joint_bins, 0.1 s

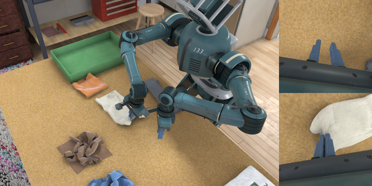R joints 98 -5 -106 71 -83 91 64, 467 40 41, 4 -25 -97, 16 -95 25, 2. L joints 106 56 -102 116 -89 84 29, 434 233 97, 13 2 -99, -50 -86 -9, 24. Torso joints 274. Base. Camera 871 787 999, -37 -62 -69, -86 51 1

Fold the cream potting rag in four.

129 140 134 138 130 121 127 10 128 128 128 128 128 128 128 56 128 128 128 128
